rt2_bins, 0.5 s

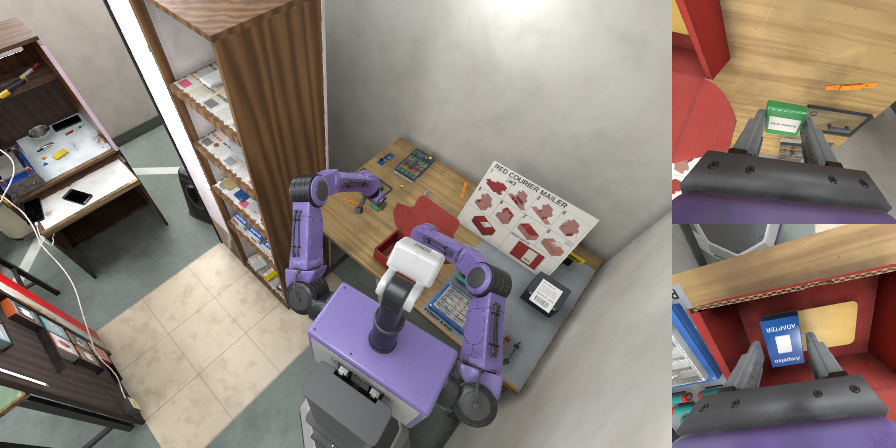R 501 72 190, 1 0 -100, 22 98 0, 60. L 622 320 280, 40 -9 -91, 21 98 0, 49. Base. Camera -243 -63 1442, 48 33 -82, 56 -83 0

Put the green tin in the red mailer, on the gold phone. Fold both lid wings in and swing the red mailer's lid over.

0 118 101 191 137 135 183 81 67 62 128 128 127 126 127 128 128 128
